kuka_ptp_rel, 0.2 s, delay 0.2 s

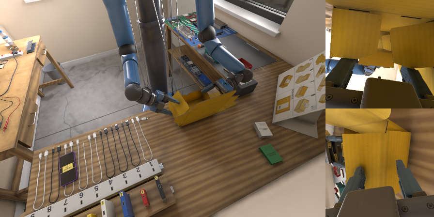R joints 10 -4 98 50 -89 -15, 451 -110 96, 21 75 -63, 19 -67 -72, 59. L joints 14 9 67 69 -99 68, 456 95 81, -2 -95 -31, 100 -4 6, 85. Torso joints 732. Base. Camera 882 -307 688, -59 19 -78, 38 92 -6

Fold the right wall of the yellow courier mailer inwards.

R: PTP_REL {A1 -5.62, A2 -2.15, A3 2.18, A4 -9.97, A5 7.14, A6 5.01}
R: GRIP(49.7)
L: PTP_REL {A1 0.05, A2 -0.26, A3 0.24, A4 -0.06, A5 -0.38, A6 0.81}
L: GRIP(72.5)
